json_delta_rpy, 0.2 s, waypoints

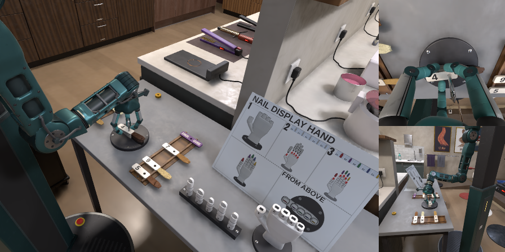R 189 324 42, 0 -1 -100, 45 -89 1, 29, tips 0 -14 152, 11 7 151, -35 20 153. Base. Camera 495 -368 701, -8 75 -66, 98 17 8

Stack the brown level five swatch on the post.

{"arm": {"position": {"x": 0.0, "y": -0.1, "z": 0.0}, "grip": 0.18, "thumb": {"thumb_x": 0.0, "thumb_y": -0.6, "thumb_z": 0.1}, "index": {"index_x": -0.2, "index_y": -0.1, "index_z": 0.6}, "middle": {"middle_x": 3.5, "middle_y": -1.7, "middle_z": 0.3}}}
